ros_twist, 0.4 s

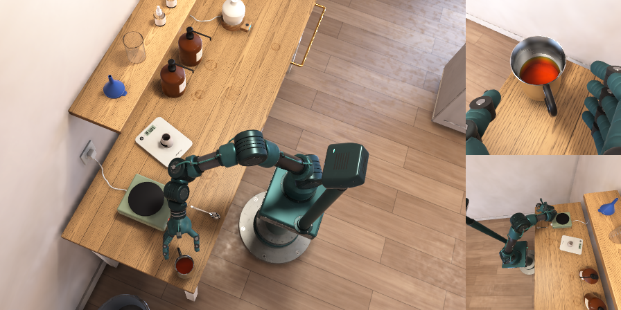R 386 523 115, -35 65 -67, 88 47 0, 99, tips 0 -60 144, 35 58 147, 12 58 147, -12 58 147, -35 58 147. Camera 194 789 1797, 8 -39 -92, -93 -37 7

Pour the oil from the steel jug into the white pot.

twist: {linear: {x: -0.009, y: 0.012, z: -0.011}, angular: {x: 0.00, y: 0.00, z: 0.00}}
gripper: {position: 0.094}
thumb: {thumb_x: 0.000, thumb_y: 0.011, thumb_z: 0.000}
index: {index_x: 0.000, index_y: -0.004, index_z: 0.000}
middle: {middle_x: 0.000, middle_y: -0.003, middle_z: 0.000}
ring: {ring_x: 0.000, ring_y: -0.004, ring_z: 0.000}
little: {little_x: 0.000, little_y: -0.004, little_z: 0.000}
